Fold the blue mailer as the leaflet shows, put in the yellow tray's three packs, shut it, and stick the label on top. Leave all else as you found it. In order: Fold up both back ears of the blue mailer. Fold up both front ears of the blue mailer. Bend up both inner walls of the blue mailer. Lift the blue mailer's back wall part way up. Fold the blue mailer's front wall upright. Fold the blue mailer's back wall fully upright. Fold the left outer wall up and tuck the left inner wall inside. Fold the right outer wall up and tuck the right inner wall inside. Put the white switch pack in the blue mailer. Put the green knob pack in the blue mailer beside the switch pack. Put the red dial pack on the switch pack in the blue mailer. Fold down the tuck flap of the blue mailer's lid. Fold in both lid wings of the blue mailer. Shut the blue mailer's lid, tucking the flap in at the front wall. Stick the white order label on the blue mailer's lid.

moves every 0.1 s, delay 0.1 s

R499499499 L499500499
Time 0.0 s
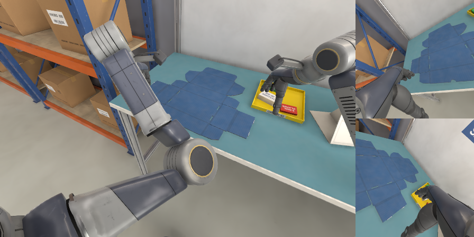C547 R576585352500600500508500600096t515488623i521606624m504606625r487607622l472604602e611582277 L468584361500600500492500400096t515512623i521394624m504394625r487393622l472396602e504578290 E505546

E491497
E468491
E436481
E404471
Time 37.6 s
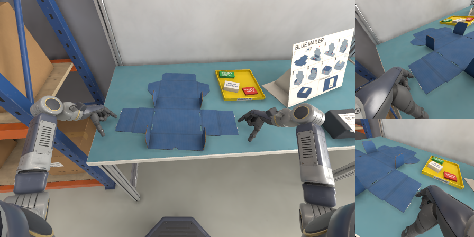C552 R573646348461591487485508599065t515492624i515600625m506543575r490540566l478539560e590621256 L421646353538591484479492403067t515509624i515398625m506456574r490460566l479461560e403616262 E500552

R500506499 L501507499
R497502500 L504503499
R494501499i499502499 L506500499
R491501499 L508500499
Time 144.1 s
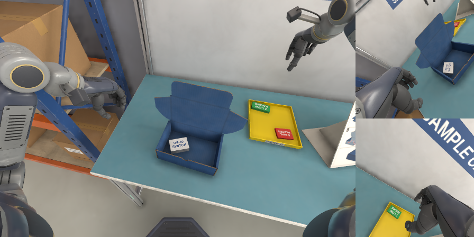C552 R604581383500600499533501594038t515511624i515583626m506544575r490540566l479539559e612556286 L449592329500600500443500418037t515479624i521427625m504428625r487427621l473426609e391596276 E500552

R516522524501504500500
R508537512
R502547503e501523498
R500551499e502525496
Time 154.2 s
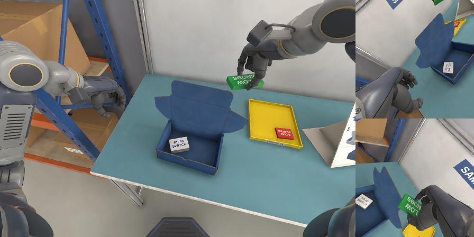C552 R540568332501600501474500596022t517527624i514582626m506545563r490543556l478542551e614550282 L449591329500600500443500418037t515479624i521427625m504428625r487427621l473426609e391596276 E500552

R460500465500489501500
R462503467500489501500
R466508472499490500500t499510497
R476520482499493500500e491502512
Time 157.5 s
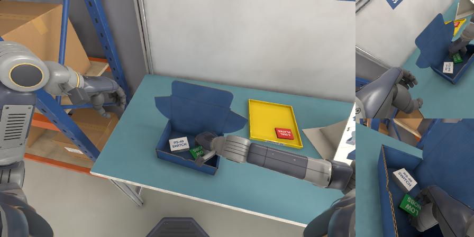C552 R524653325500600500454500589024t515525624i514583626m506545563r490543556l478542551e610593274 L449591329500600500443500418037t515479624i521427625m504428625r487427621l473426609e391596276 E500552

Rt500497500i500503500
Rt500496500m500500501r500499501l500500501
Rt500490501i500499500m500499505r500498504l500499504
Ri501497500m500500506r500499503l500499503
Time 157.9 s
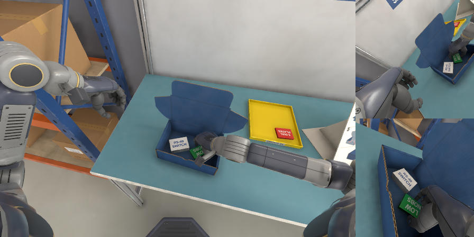C552 R524653325500600500454500589029t515522624i514586626m506545563r490543556l478542552e610593274 L449591329500600500443500418037t515479624i521427625m504428625r487427621l473426609e391596276 E500552

Rt500493501i501496500m500500506r500499506l501498505
Rt500496500m500500506l500500503
Ri500498500m500499505l500500503
Rr500500502l500500502
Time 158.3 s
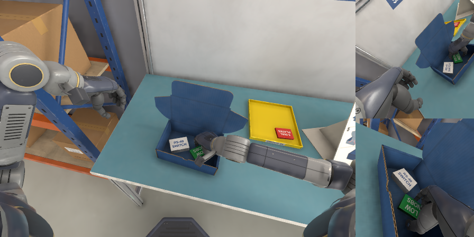C552 R524653325500600500454500589036t515513624i515583626m506544572r490541563l478540557e610593274 L449591329500600500443500418037t515479624i521427625m504428625r487427621l473426609e391596276 E500552

Rr500500502
hold
Rl501500501
Rm500500501r500499501
Rl501499501
hold
R501500498
hold
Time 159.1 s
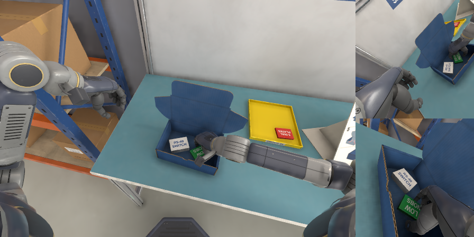C552 R524653325500600500454500589036t515512624i515582626m506544574r490540566l479539560e610593274 L449591329500600500443500418037t515479624i521427625m504428625r487427621l473426609e391596276 E500552

R500500499
hold
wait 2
R500495499
R500489499
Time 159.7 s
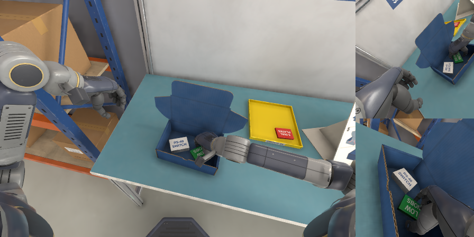C552 R524653325500600500454500589036t515512624i515582626m506544574r490540566l479539560e610593274 L449591329500600500443500418037t515479624i521427625m504428625r487427621l473426609e391596276 E500552

R500480499
R500473499e504484509
R500469499
R500467499
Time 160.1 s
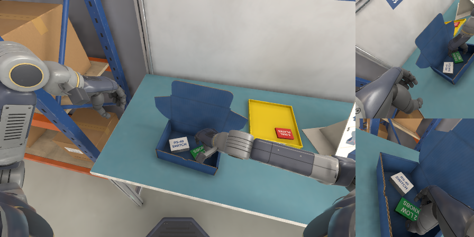C552 R524644325500600500454500589036t515512624i515582626m506544574r490540566l479539560e611587277 L449591329500600500443500418037t515479624i521427625m504428625r487427621l473426609e391596276 E500552

R500464498
R500462496
R498458493e501475512
R497453491e501472513
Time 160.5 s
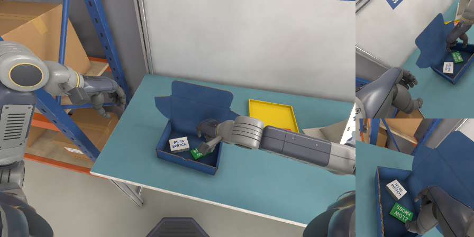C552 R524627324500600500454500589036t515512624i515582626m506544574r490540566l479539560e613578281 L449591329500600500443500418037t515479624i521427625m504428625r487427621l473426609e391596276 E500552

R497450489e500472512
R496449488e497471513
R496449488e495470513
R497449488e495469511
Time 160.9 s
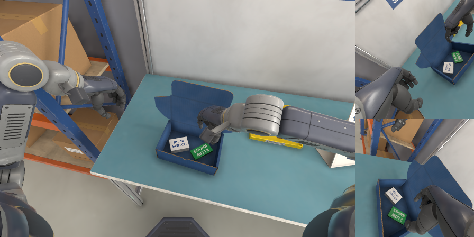C552 R522605319500600501454500589036t515512624i515582626m506544574r490540566l479539560e612565286 L449591329500600500443500418037t515479624i521427625m504428625r487427621l473426609e391596276 E500552

R499451489
R503454492499501500500t500496500i500504500
R514465498499503500500t500492500i500508500
R527478504500505500500
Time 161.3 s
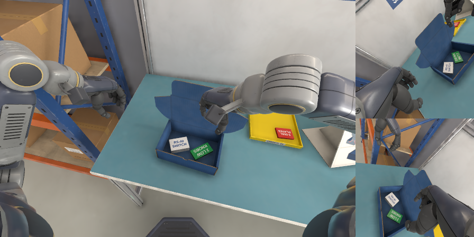C552 R523584316500600500455500589039t515510624i515584626m506544574r490540566l479539560e611554287 L449591329500600500443500418037t515479624i521427625m504428625r487427621l473426609e392596276 E500552

R541490511500507500500e520508469
R549497515500508500500e523516462
R551500516500509500500e520518462
R550500516500509500500e514516466
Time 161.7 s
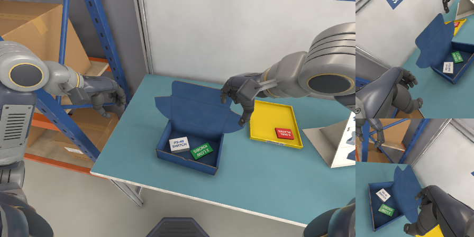C552 R541580321500600500465500594048t515504624i515590626m506544574r490540566l479539560e620560271 L449591329500600500443500418037t515479624i521427625m504428625r487427621l473426609e391596276 E500552

R549500517500509500500e510513470
R549500517500508500500
R549499516500508499500
R550499516501509499500
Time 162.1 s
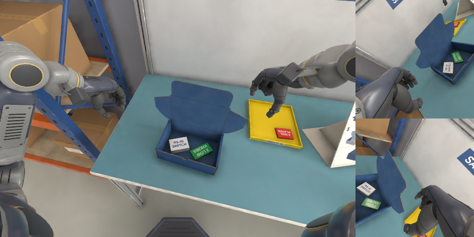C552 R564580329500600500478500597048t515504624i515590626m506544574r490540566l479539560e624566259 L449591329500600500443500418037t515479624i521427625m504428625r487427621l473426609e391596276 E500552

R550500516501509500500e503506483
R550499516500509500500e503501486
R549499515500508499500e501500493
R548499516500508499500e501500495
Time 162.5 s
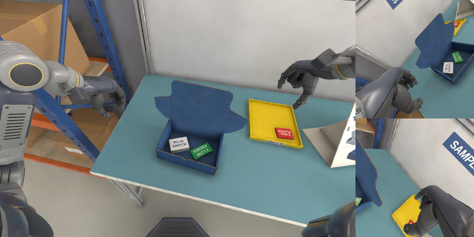C552 R586580337500600500491500600048t515504624i515590626m506544574r490540566l479539560e625568253 L449591329500600500443500418037t515479624i521427625m504428625r487427621l473426609e391596277 E500552

R549500516501509499500e500498499
R549500516501509499500e500498501
R548500515500508500500e500497503
R545502515500508500500e500496504
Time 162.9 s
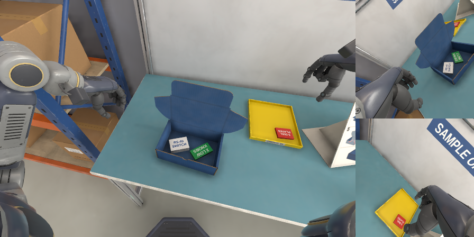C552 R608580345500600500504500600048t515504624i515590626m506544574r490540566l479539560e625567253 L449591329500600500443500418037t515479624i521427625m504428625r487427621l473426609e391596276 E500552

R536513511501507499500
R524525508501504499500
R512538503500502499500
R503547500
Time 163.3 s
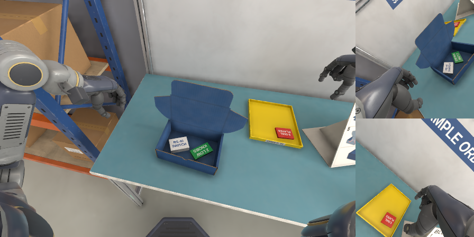C552 R623588350500600500512500599048t515504624i515590626m506544574r490540566l479539560e624572253 L449591329500600500443500418037t515479624i521427625m504428625r487427621l473426609e391596277 E500552

R499551499e494529491
R499552499e493527490
R499551498e491528492
R499551499e490528493
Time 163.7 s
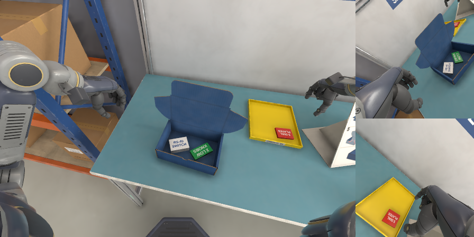C552 R623612350500600500513500599048t515504624i515590626m506544574r490540566l479539560e621585249 L449591329500600500443500418037t515479624i521427625m504428625r487427621l473426609e391596276 E500552

R499549499e490525494
R499545499e490522495
R500534499e492516497
R499521498
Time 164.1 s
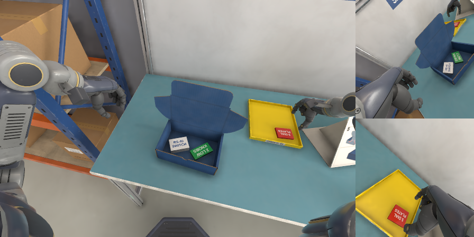C552 R623633350500600499513500599048t515504624i515590626m506544574r490540566l479539560e617595247 L449591329500600500443500418037t515479624i521427625m504428625r487427621l473426609e391596276 E500552

R499509498
hold
hold
hold
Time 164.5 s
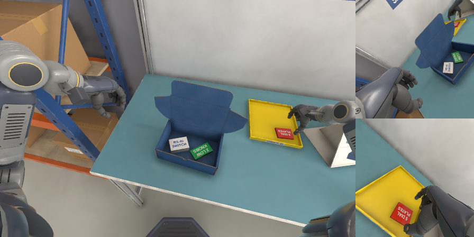C552 R623637350500600500513500599048t515504624i515590626m506544574r490540566l479539560e616596246 L449591329500600500443500418037t515479624i521427625m504428625r487427621l473426609e391596276 E500552

hold
hold
R499498500
hold
R499499499
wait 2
R499505499
R499511498
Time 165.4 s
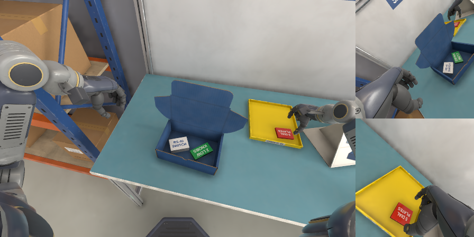C552 R623637350501600500513500599048t515504624i515590626m506544574r490540566l479539560e616596247 L449591329500600500443500418037t515479624i521427625m504428625r487427621l473426609e391596277 E500552

R499517498
R499521498501500501500
R498521499
R499519499
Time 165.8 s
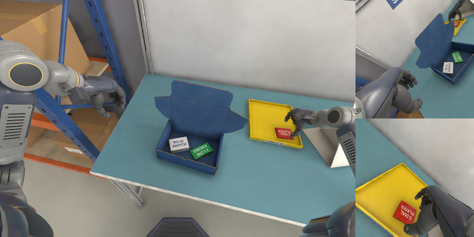C552 R623645350499600500513500599048t515504624i515590626m506544574r490540566l479539560e613601246 L449591329500600500443500418037t515479624i521427625m504428625r487427621l473426609e391596276 E500552

R499515499e497503501
R499513499
R500509499
R500505499
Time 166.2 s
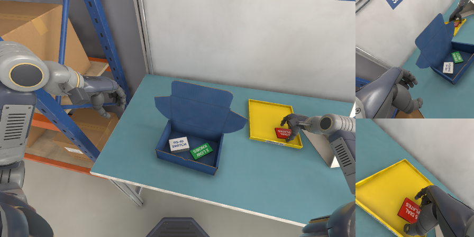C552 R622653350499600500513500599048t515504624i515590626m506544574r490540566l479539560e612603246 L449591329500600500443500418037t515479624i521427625m504428625r487427621l473426609e391596276 E500552

hold
hold
R499499499t500505500i500497500
Ri500496500
Rt500505500i500496500
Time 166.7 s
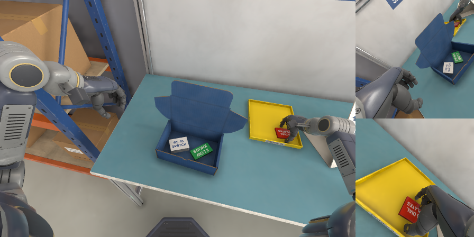C552 R623654350499600500513500599045t515506624i515588626m506544574r490540566l479539560e612603246 L449591329500600500443500418037t515479624i521427625m504428625r487427621l473426609e391596276 E500552

Rt500504500i500496500
Rt500504500i500496500
Rt500504500i500496500
Rt500504500i500495500
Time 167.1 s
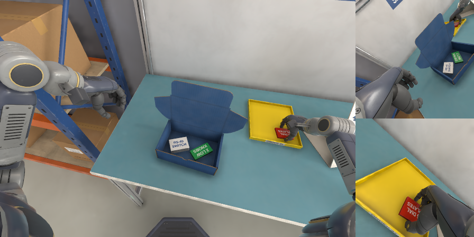C552 R622654350499600501513500599036t515512624i515583626m506544574r490540566l479539560e612603246 L449591329500600500443500418037t515479624i521427625m504428625r487427621l473426609e391596276 E500552

Rt500503500i500495500
Rt500499500i500499500
Rt500503500i500496500m500500499
Rt501508499i501492499m500500497r500501498l500500498
Rt501512499i501489499r500500497
Rm500500497r500500497l501500497
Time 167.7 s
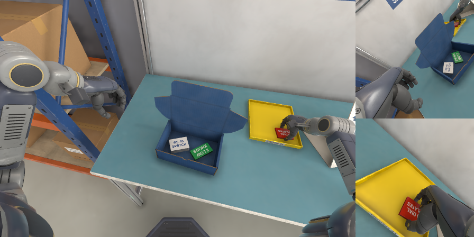C552 R622654350499600501513500599033t515514624i515579625m506544572r490540564l479539558e612603246 L449591329500600500443500418037t515479624i521427625m504428625r487427621l473426609e391596276 E500552

Rt501513499i501488499m500500497r500500497
Rm500500497r500500497l501501497
Rm500500497r500500497
Rm500500497r500500497l500500498
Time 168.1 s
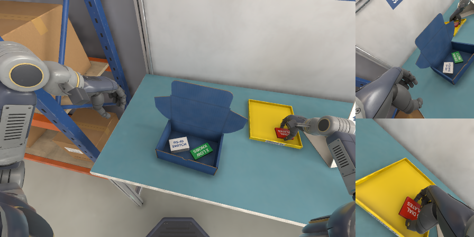C552 R622653350499600501513500599032t515515624i515579626m506544568r490540560l479540555e612603246 L449591329500600500443500418037t515479624i521427625m504428625r487427621l473426609e391596276 E500552

Rm500500497r500501497l500500498
hold
Rt500512498m500500497r500501498l500501498
hold
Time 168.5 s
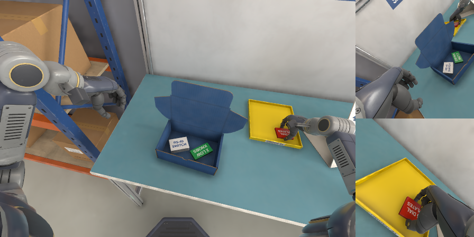C552 R622653350499600501513500599032t515515624i515579626m506544565r491541558l479540553e612603246 L449591329500600500443500418037t515479624i521427625m504428625r487427621l473426609e391596276 E500552

hold
R500495499m500501499r499501499l500501499
R500489499
R500480499
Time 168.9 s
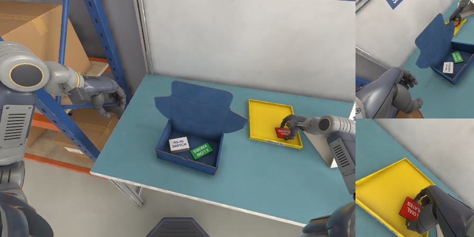C552 R622652350499600500513500599032t515515624i515579626m506545563r490542556l478541551e612602246 L449591329500600500443500418037t515479624i521427625m504428625r487427621l473426609e391596276 E500552

R499473499
R499468499
R500464499e511483503
R500461499e512480503
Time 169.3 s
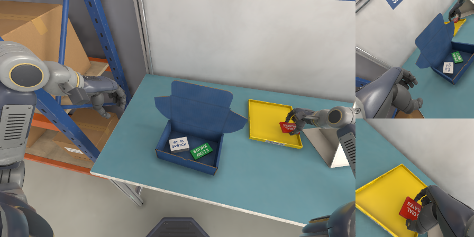C552 R623638350499600501513499599032t515515624i515579626m506545563r490542556l478541551e615597246 L449591329500600500443500418037t515479624i521427625m504428625r487427621l473426609e391596276 E500552

R499461498e510481504
R499469499
R499480499
R499489499
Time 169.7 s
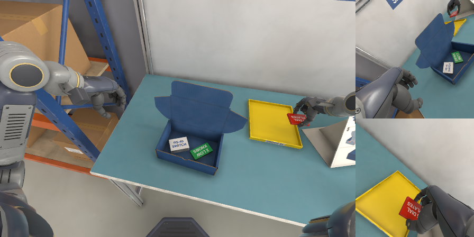C552 R623625350499600501513500599032t515515624i515579626m506545563r490542556l478541551e619591247 L449591329500600500443500418037t515479624i521427625m504428625r487427621l473426609e391596276 E500552

hold
hold
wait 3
R500500499
hold
